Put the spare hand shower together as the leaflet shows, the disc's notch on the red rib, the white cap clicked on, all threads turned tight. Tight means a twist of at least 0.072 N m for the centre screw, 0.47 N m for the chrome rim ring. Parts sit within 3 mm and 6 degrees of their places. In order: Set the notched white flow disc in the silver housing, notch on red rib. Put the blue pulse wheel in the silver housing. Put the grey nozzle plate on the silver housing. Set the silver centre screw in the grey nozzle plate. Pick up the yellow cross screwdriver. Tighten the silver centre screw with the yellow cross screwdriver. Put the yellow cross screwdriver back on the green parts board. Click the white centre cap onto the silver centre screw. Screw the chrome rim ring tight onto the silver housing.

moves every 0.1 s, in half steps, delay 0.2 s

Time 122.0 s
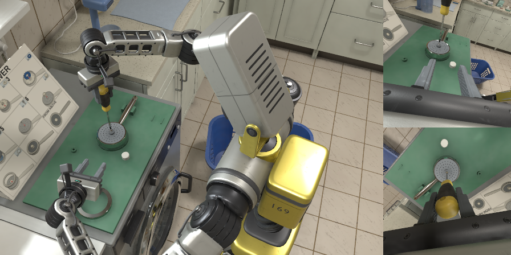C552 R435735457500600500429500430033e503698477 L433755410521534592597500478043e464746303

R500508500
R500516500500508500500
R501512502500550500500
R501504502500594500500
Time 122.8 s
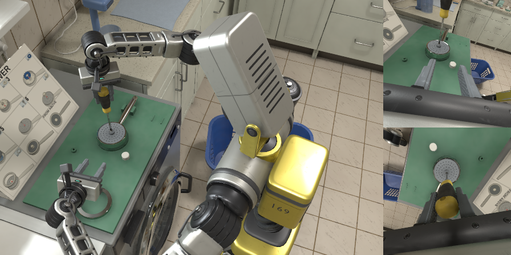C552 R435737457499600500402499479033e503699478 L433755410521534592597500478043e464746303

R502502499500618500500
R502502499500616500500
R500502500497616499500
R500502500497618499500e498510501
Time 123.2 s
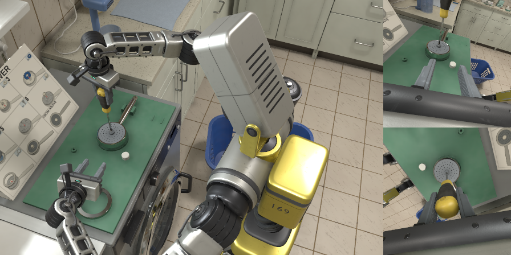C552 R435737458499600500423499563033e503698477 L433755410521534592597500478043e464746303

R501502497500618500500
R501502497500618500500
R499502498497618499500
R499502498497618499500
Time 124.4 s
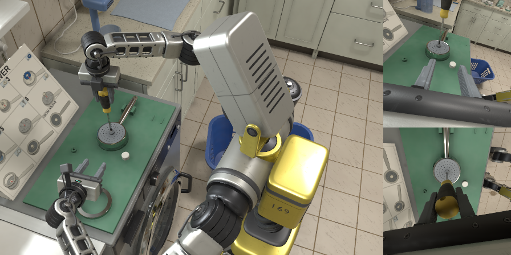C552 R436737457500600500598500478033e503699477 L433755410521534592597500478043e464746303

R498492501
R498484501500496500500
R499486498500440500500
R501494497501402502500
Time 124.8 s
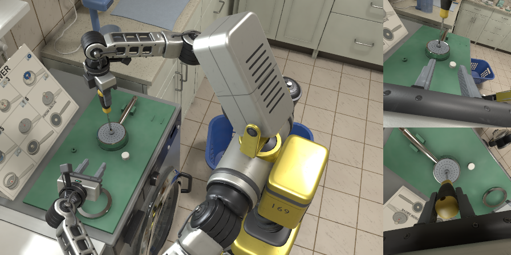C552 R435737457500600500560500420033e503699477 L433755410521534592597500478043e464746303

R501498502501388502500
R501500502500386500500
R500500500500386500500
R499500498500386500500
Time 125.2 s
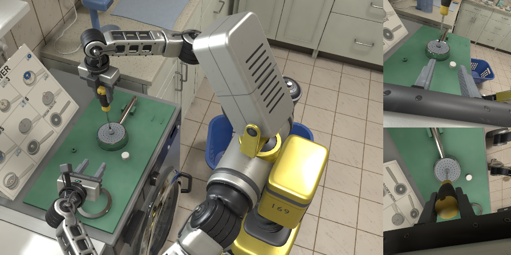C552 R435735457499600500596501471033e503698477 L433755410521534592597500478043e464746303

R500500500500384500500
R500500500500384500500
R500498500501386502500
R500498500501386502500
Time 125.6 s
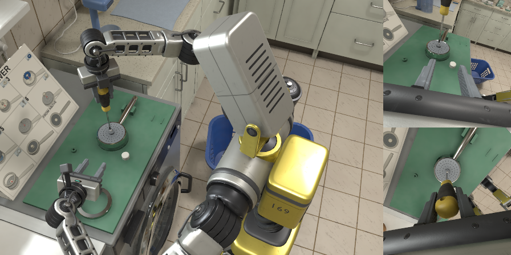C552 R435735457500600500584500554033e503698477 L433755410521534592597500478043e464746303

R501500502500384500500
R501500502500384500500
R500500500500386500500
R500500500500386500500
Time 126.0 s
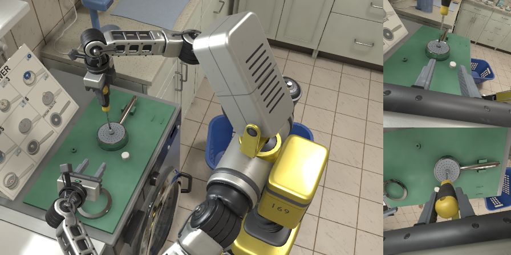C552 R435735457500600500512500599033e503698477 L433755410521534592597500478043e464746303

R500500500500384500500
R500500500500384500500
R500498500500384500500
R500498500500384500500
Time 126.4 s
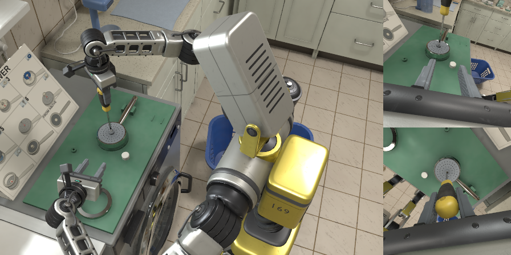C552 R435735458500600500432500573033e503698477 L433755410521534592597500478043e464746303

R500500500500386500500
R500500500500386500500
R500500500500384500500
R500500500500392500500
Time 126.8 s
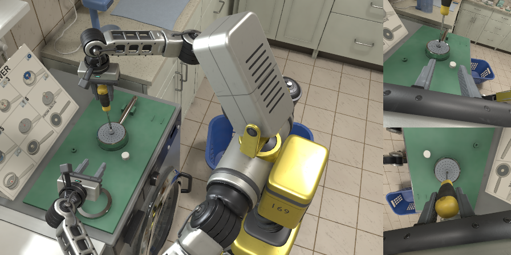C552 R435735458500600500400500495033e503698477 L433755410521534592597500478043e464746303

R500500500500434500500
R500500500500476500500
hold
hold
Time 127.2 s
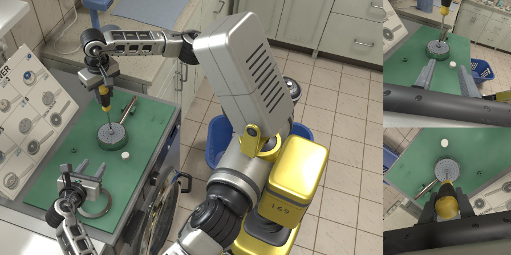C552 R435735458500600500428500430033e503698477 L433755410521534592597500478043e464746303

R499508498
R499516498500508500500
R500512500500550500500
R501504502500594500500
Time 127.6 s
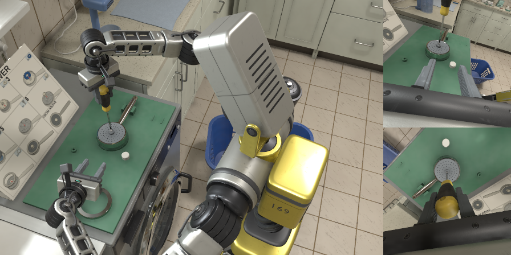C552 R435736457500600500430500429033e503698477 L433755410521534592597500478043e464746303

R501502502500614500500
R500502500500618500500
R500502500499618498500
R500502500499618498500
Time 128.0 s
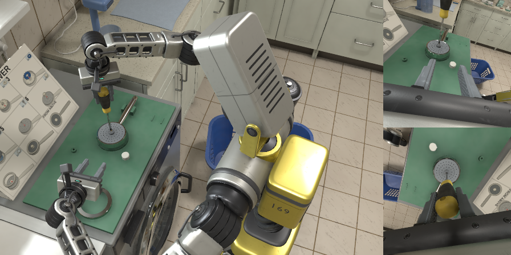C552 R435737457499600500402499480033e503699478 L433755410521534592597500478043e464746303

R502502499500616500500
R502502499500616500500
R500502500497618499500
R500502500497618499500
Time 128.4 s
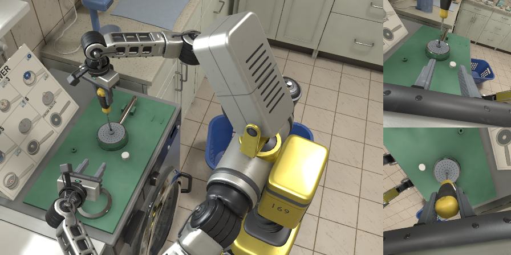C552 R435737458499600500423499563033e503699478 L433755410521534592597500478043e464746303

R499502498499618498500
R499502498499618498500
R501502497498618501500e499506503
R501502497498618501500
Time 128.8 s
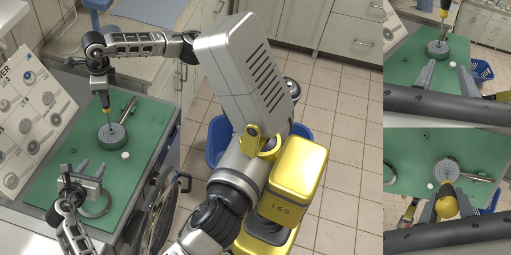C552 R435737458500600500501500600033e503698477 L433755410521534592597500478043e464746303

R499502498498618501500
R497502499498618501500
R497502499498618501500
R497502499498618501500
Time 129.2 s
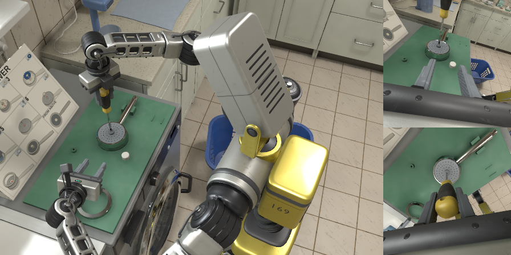C552 R436737458500600500579500562033e503699477 L433755410521534592597500478043e464746303

R497502499500618500500
R497502499500618500500
R497502499500618500500
R498500501499608503500
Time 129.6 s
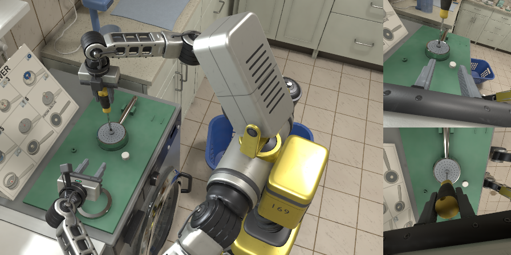C552 R435738457500600500597500477033e503699477 L433755410521534592597500478043e464746303

R498492501
R498484501500496500500
R499486498500440500500
R499494498501402502500
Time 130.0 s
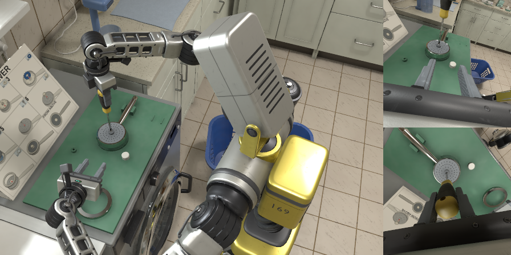C552 R435737458500600500560500420033e503698477 L433755410521534592597500478043e464746303

R501498502501388502500
R501500502500386500500
R500500500500384500500
R499500498500384500500
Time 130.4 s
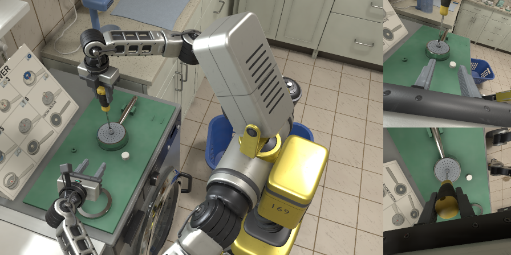C552 R435735457500600500596500471033e503698477 L433755410521534592597500478043e464746303

R502498499500386500500
R502500499500386500500
R501500502501384502500
R500500500500384500500
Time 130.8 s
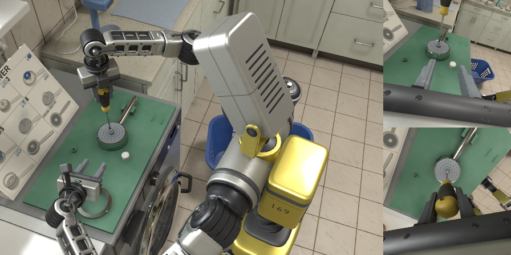C552 R435735457500600500584500554033e503698477 L433755410521534592597500478043e464746303

R500498500500386500500
R500500500500386500500
R501500502500384500500
R500500500500384500500
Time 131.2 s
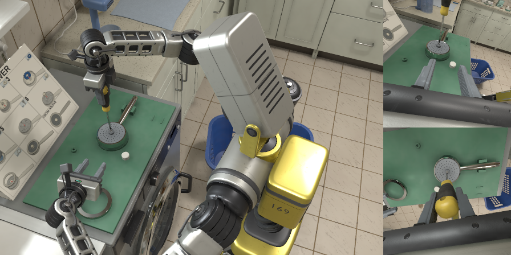C552 R435735457500600500512500599033e503698477 L433755410521534592597500478043e464746303

R500498500500384500500
R500500500500384500500
R498500501500386500500
R498500501500386500500
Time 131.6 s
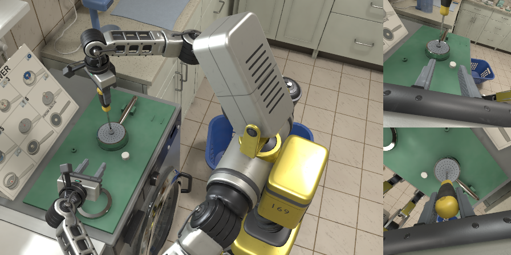C552 R435735458500600500431500573033e503698477 L433755410521534592597500478043e464746303

R500498500500384500500
R500498500500384500500
R500500500500386500500
R500500500500394500500
